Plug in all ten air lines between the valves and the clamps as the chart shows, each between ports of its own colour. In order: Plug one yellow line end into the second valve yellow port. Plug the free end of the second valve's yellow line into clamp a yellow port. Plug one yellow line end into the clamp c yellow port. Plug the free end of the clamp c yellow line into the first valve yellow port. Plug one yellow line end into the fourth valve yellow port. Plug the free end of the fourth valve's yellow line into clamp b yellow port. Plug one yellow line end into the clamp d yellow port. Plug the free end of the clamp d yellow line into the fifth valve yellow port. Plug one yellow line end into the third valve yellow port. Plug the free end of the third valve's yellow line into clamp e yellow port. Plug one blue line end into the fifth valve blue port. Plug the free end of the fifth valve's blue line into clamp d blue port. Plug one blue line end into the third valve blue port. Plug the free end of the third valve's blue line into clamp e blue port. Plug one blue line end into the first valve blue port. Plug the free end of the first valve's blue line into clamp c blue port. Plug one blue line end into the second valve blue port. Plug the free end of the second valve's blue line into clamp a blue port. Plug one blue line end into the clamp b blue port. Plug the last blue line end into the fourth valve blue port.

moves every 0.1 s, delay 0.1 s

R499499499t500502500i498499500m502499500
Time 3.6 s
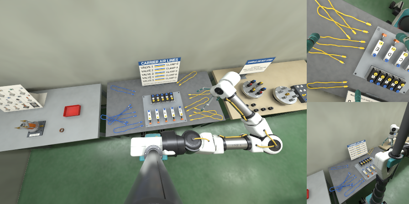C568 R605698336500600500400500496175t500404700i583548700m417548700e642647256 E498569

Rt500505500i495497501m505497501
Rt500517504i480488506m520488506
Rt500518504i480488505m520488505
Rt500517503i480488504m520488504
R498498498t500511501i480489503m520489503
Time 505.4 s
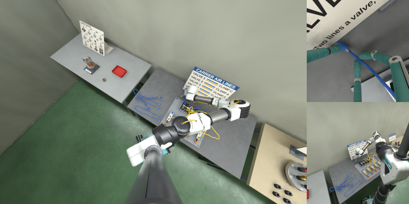C568 R588777382504596526486527405030t500453700i508503699m492503699e627653302 E472569

hold
hold
R495494498500498500500
R489490498501495500500
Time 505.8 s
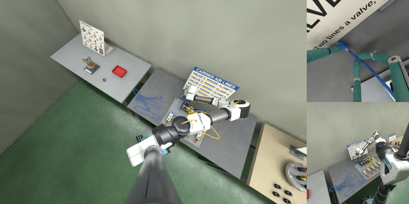C568 R588777382504596526486527405029t500453700i508503699m492502699e627653302 E472569

R478491498500489500500
R470494499500484500500
R464497499500481500500
R461499500500480500500
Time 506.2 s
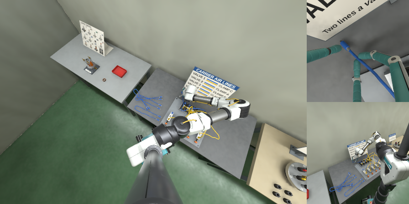C568 R580775382500596527499527404029t500453700i508503699m492502699e627653303 E472569

R461499499500479500500
R460499499500479500500
R461499499500479500500
R463499500500480500500
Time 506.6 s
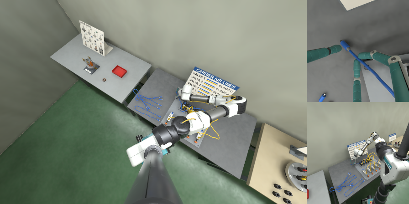C568 R565775382493596526525527407029t500453700i508503699m492502699e624654310 E472569

R469503500500483500500
R475508499500486500500
R484513499
R492516498500496500500
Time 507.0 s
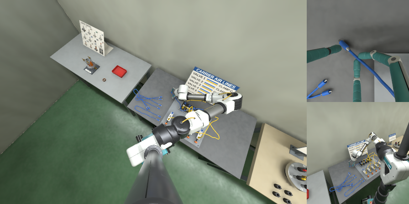C568 R555777382489596524541526413029t500453700i508503699m492502699e622655317 E472569

R498512498
R500506498
hold
hold
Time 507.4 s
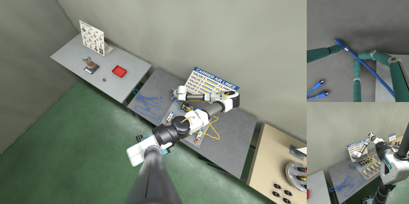C568 R555781382489596524542526413029t500453700i508503699m493502699e621656319 E472569

Ri505505500m495505500
hold
Ri505505500m495505500
Ri506504500m493504500
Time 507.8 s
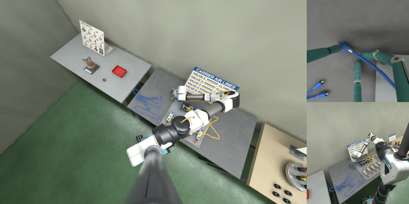C568 R555781382489596524542526413038t500453700i513508699m488507699e621656318 E472569

hold
hold
hold
hold
hold
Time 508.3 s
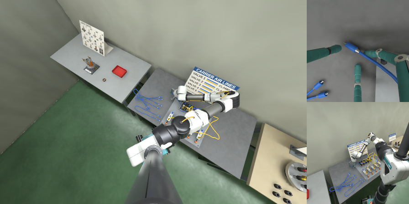C568 R555781382489596524542526413045t500453700i517510699m483510699e621656318 E472569

R500492499
R501486499499500499500
R505483500496500498500
R509486499493500497500
R513489500490500496500
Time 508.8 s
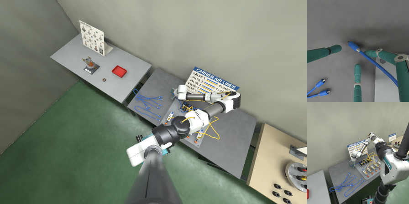C568 R556777382490597522543524413045t500453700i517510699m482510699e621655317 E472569

R516492500489500495500
R515494500489500494500
R513494500491500495500
R508496499494500496500
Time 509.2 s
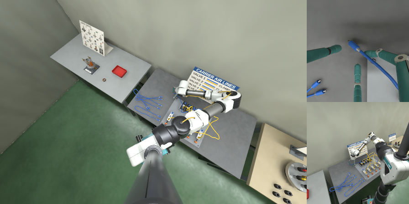C568 R562775382495599509543510411045t500453700i517510699m482510699e620655319 E472569

R504497499497500498500
hold
hold
hold
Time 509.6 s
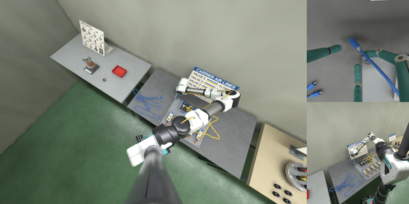C568 R564774382498600505544506410045t500453700i517510699m482510699e620655320 E472569

hold
R495502499
R490506499
R487509500
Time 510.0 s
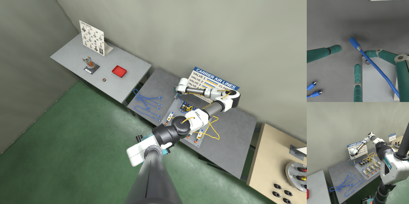C568 R563775382498600506544506410045t500453700i517510699m482510699e619656321 E472569

R486509500
R486509500
R487508500
R490506500
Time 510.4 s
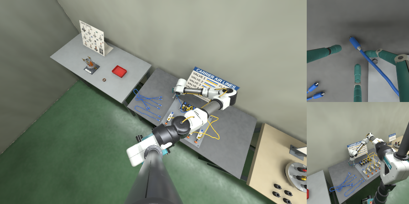C568 R559778382498600505544506410045t500453700i518510699m482510699e617657325 E472569

hold
hold
hold
hold
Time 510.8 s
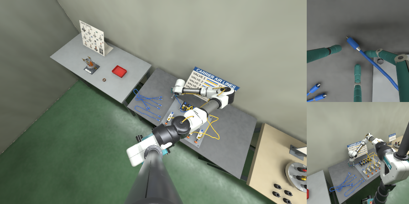C568 R557780383498600505544506410045t500453700i518510699m482510699e616658326 E472569

hold
Ri509505501
hold
Ri509505501
Ri509505501
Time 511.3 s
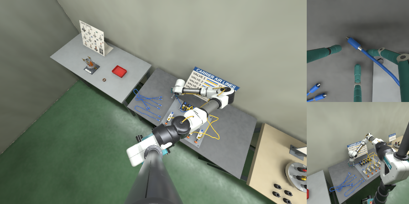C568 R557780383498600505544506410050t500453700i524514700m482510699e616658326 E472569

Ri509505500
Ri508504500
Ri508504499
Ri508504499
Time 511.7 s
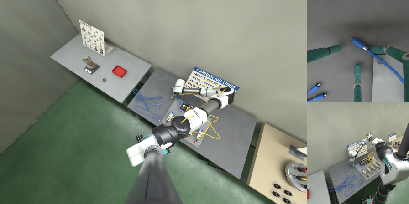C568 R557780383498600505544506410059t500453700i536520701m482510699e616658326 E472569

Ri508505499
hold
hold
hold
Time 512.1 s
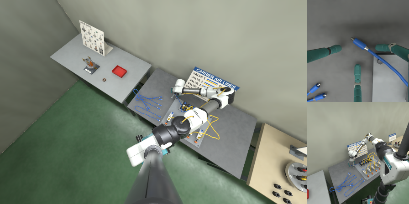C568 R557780383498600505544506410065t500453700i544525700m482510699e616658326 E472569

R500488498
R500477498
R499465499
R500460499
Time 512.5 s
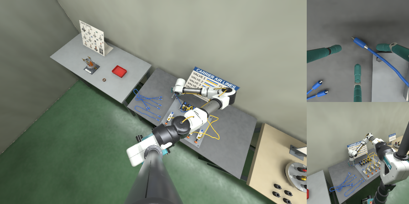C568 R557774382498600506544506410066t500453700i544526700m482510699e618656324 E472569

R499454499
R500449499e509495482
R499443499e508497482
R499440498e507499484
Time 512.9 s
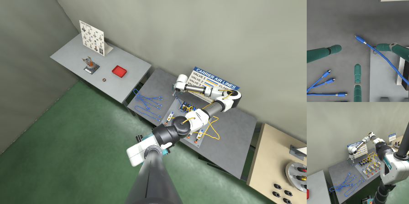C568 R557757383498600506544506410066t500453700i544526700m482510699e621654318 E472569

R499438498
R499439498
R500438499
R500439499
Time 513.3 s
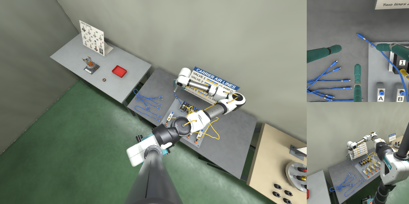C568 R557736383497600506544507410066t500453700i544526700m482510699e623653314 E472569

R500441499
R499445498
R499454499
R499465498
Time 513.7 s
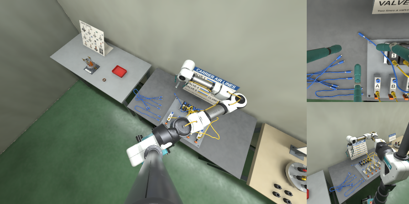C568 R557717383497600506544507410066t500453700i544526700m482510699e623652314 E472569

R499478499
hold
hold
R500499498
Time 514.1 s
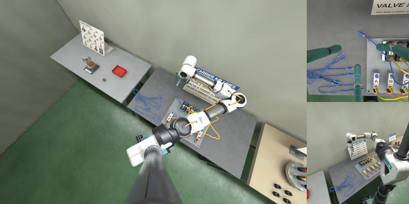C568 R557712383498600506544506410066t500453700i544526700m482510699e623652315 E472569

hold
hold
B503505493
B508515480
B515526465
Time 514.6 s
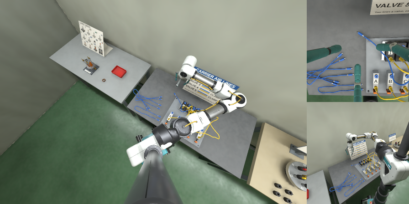C568 R556712382497600505544506410066t500453700i544526700m482510699e621652315 E472569

B520536451
B525544440
B529550432
B532552427
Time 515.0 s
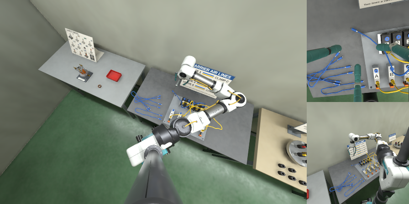C568 R554712381498600506544506410066t500453700i544526700m482510699e620652317 E472569

B533552425
R501500501 B533551427
B530548432
B526542439
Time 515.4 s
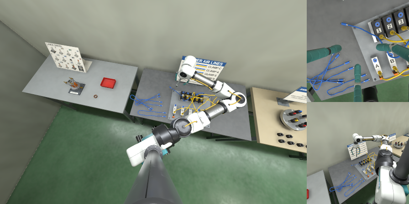C568 R557712383498600506544506410066t500453700i544526700m482510699e623652315 E472569

B522535450
B516527463
B509517477
hold
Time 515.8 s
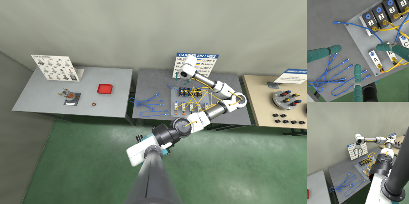C568 R559712384498600506544506410066t500453700i544526700m482510699e626652315 E472569

hold
hold
hold
hold
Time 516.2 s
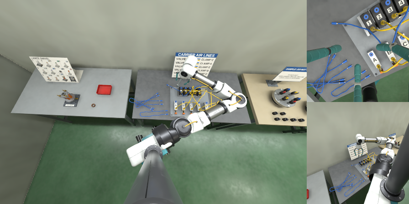C568 R558713383497600505544506410066t500453700i545526700m482510699e623652314 E472569

hold
hold
hold
hold
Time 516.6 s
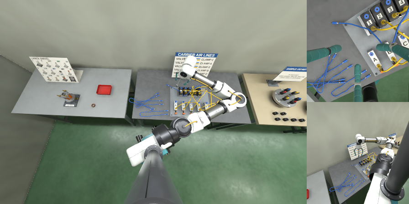C568 R557712383498600506544506410066t500453700i544526700m482510699e623652315 E472569

hold
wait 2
R499500501501500500500
R499501505503501500500
R498503510504502500500
